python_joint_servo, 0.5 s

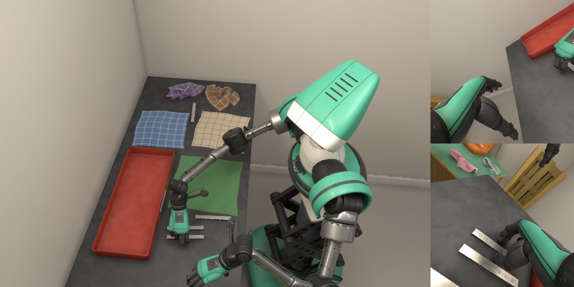R joints 66 5 -60 55 78 -67 -48, 560 81 870, 0 0 -100, 10 99 0, 26, tips 15 26 124, 23 68 126, 6 68 126, -10 40 66, -21 39 59. L joints 30 46 0 116 45 -96 19, 497 330 1034, 0 0 -100, -100 0 0, 96, tips 15 12 123, 21 -106 124, 4 -106 125, -13 -107 122, -28 -104 102. Torso joints 276. Base. Camera 551 836 2229, -10 -67 -74, -99 15 0
right.servo_j([1.156, 0.088, -1.040, 0.955, 1.358, -1.165, -0.845])
right.gripper.move(0.026)
right.move_thumb(0.015, 0.026, 0.124)
right.move_index(0.023, 0.068, 0.126)
right.move_middle(0.006, 0.068, 0.126)
right.move_ring(-0.010, 0.040, 0.066)
right.move_little(-0.021, 0.039, 0.059)
left.servo_j([0.528, 0.808, -0.005, 2.033, 0.791, -1.682, 0.334])
left.gripper.move(0.096)
left.move_thumb(0.015, 0.012, 0.123)
left.move_index(0.021, -0.106, 0.124)
left.move_middle(0.004, -0.106, 0.125)
left.move_ring(-0.013, -0.107, 0.122)
left.move_little(-0.028, -0.104, 0.102)
torso.move(0.276)
base.move(0.000, 0.000, 0.000)

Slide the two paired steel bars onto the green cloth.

right.servo_j([1.165, 0.113, -1.031, 1.005, 1.354, -1.186, -0.808])
right.gripper.move(0.034)
right.move_thumb(0.015, 0.023, 0.125)
right.move_index(0.024, 0.071, 0.126)
right.move_middle(0.006, 0.071, 0.126)
right.move_little(-0.021, 0.039, 0.060)
